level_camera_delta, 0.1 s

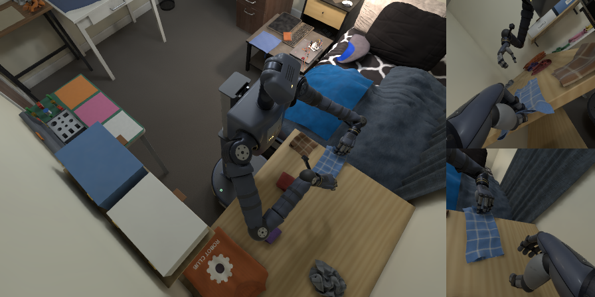R 470 1178 371, 14 99 2, 98 -14 11, 50, tips 15 15 124, 21 79 125, 4 79 126, -13 80 121, -28 82 110. L 647 1314 608, -33 82 -46, 49 57 66, 0, tips 14 -38 125, 22 -50 126, 2 -51 126, -13 -47 121, -28 -49 110. Base. Camera 1310, -3 90 44, 100 3 0

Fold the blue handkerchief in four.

R500500500500500500501t500500500i500500500m500500500r500500500l500500500 L499491499502500499500t505462480i497521490m502510495r500500500l500500500 B500500500
